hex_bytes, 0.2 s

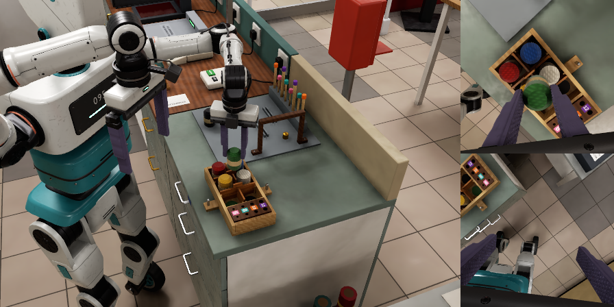R -183 602 736, 0 100 0, -45 0 -89, 128. L 7 863 1029, 0 100 0, 98 0 -22, 43. Base. Camera 1024, 0 64 76, 100 1 0

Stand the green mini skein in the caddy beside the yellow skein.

8008008008008008000005F884281980680D7B6B69800800800
